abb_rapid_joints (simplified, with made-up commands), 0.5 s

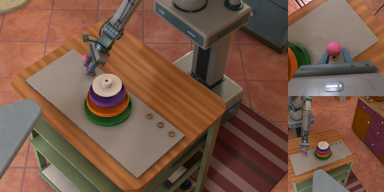R joints -24 47 -27 114 -11 -7 45, 640 -53 47, 48 -21 -85, -42 -91 -1, 40. Torso joints 528. Camera 1401 1137 1577, -43 -47 -77, -76 65 3
MoveAbsJ [-23.5,47.0,-26.7,114.3,-11.0,-6.7,45.3], v10, fine, tool0;
g_MoveTo 39.6;
Set_torso [527.6];

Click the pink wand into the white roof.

MoveAbsJ [-23.2,46.7,-26.3,114.1,-11.3,-6.0,45.3], v10, fine, tool0;
g_MoveTo 0.0;
